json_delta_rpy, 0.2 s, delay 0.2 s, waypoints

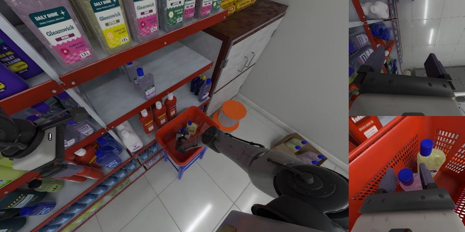R 509 -385 65, 65 -67 -36, -72 -70 0, 55. L 466 100 643, -3 -15 -99, -97 25 -1, 94. Base. Camera 213 -45 978, 41 -35 -84, -65 -76 0

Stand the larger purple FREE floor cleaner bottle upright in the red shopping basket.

{"right": {"position": {"x": 0.2, "y": 0.2, "z": 12.1}, "rotation": {"roll": -0.1, "pitch": 0.2, "yaw": 0.5}, "grip": 0.68}, "left": {"position": {"x": 0.1, "y": -0.7, "z": 0.7}}, "base": {"forward": 0.0, "left": 0.6, "turn_left": 0.0}}
